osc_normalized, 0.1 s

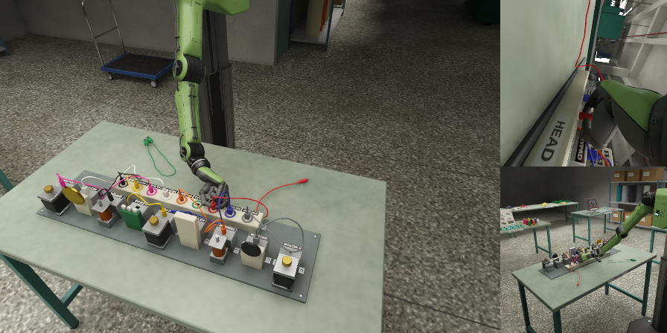R 504 -566 52, 49 -76 -43, 86 49 12, 0, tips 12 36 105, 19 57 108, 7 45 63, -10 43 56. Base. Camera 1018 -975 796, -49 57 -66, 76 65 -1

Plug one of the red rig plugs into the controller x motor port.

[0.007, -0.011, 0.003, -0.007, -0.002, 0.002, 1.00, 0.001, -0.076, 0.025, -0.013, 0.075, 0.025, 0.000, -0.006, 0.008, 0.000, -0.014, 0.027, 0.000, 0.000, 0.000]
